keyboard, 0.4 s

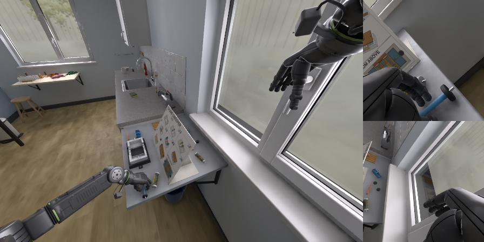R 236 119 276, 0 100 0, 19 0 98, 81, tips 13 -10 103, 18 89 104, 3 90 105, -11 90 102, -24 88 86. L -199 670 342, 0 100 0, -92 0 -39, 22, tips 13 -22 104, 20 -56 106, 5 -57 105, -8 -33 56, -18 -32 50. Base. Head 11 35. Camera 689, 0 57 82, 100 0 0

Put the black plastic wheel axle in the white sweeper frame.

L> x11 thumb 0 -5 0 index 0 6 0 middle 0 5 0
